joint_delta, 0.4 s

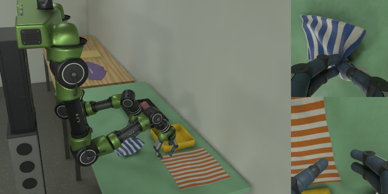R joints -8 0 112 -8 -72 -169, 520 -173 108, 0 0 -100, -100 6 0, 36, tips 0 -27 146, 12 26 147, -12 26 147. L joints -25 -3 113 -13 -82 -155, 432 70 84, -17 0 -99, 99 1 -17, 0, tips 0 5 143, 12 -7 145, -12 -7 145. Torso joints 722. Base. Camera -27 -1323 1014, 32 85 -43, 94 -34 3

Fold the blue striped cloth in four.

R500500500500500500501t500500500i500499500m500500500 L521537435517513485500t500490496i500508497m500508496 B500500500
